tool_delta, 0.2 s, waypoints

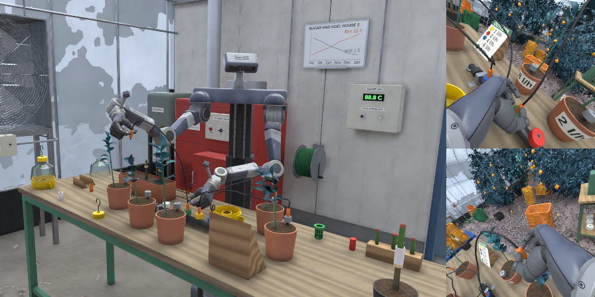R -368 221 1487, 77 54 -34, -41 0 -91, 2, tips 20 34 106, 19 57 108, 7 45 62, -10 43 55, -22 42 51. L -140 528 1542, -82 47 -32, -36 1 93, 13, tips 17 -27 107, 17 -67 108, 7 -44 74, -10 -40 66, -21 -39 59. Base. Camera 624, 0 18 98, 100 -3 0

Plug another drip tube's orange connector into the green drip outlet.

R500500500500500500498t501511495i502489493m500500500r500500500l500500500 L498500488500500500499t500500500i500499500m500500500r500500500l500500500
